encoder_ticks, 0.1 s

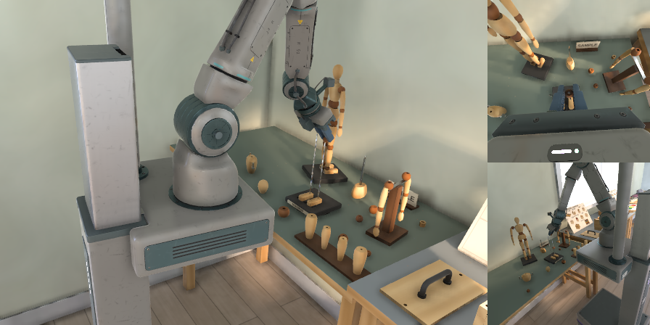R joints 0 25 29 135 53 -27 -44, 510 169 245, 62 8 -78, 15 -99 2, 16. Torso joints 581. Base. Camera -262 -812 703, 41 81 -41, 90 -44 4
2050,2331,2381,3590,2655,1743,1543,16,581,0,0,2048

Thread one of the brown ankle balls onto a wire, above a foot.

2055,2360,2386,3589,2623,1719,1567,8,581,0,0,2048
